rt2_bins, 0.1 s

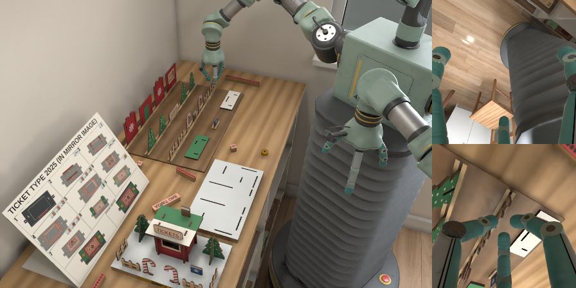R 90 -713 81, 0 0 -100, -50 87 0, 20, tips 0 -18 146, 16 9 146, -16 9 146. L 310 89 317, 0 0 -100, 0 -100 0, 142, tips 0 82 147, 71 -41 147, -71 -41 147. Base. Camera 1051 421 1053, -48 -56 -67, -76 65 0

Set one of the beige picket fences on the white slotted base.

0 128 128 128 128 128 128 220 128 128 128 128 128 128 128 128 128 128 128 128 128 128 128 0 128 128 128 128 128 128 128 128 128 128 128 128
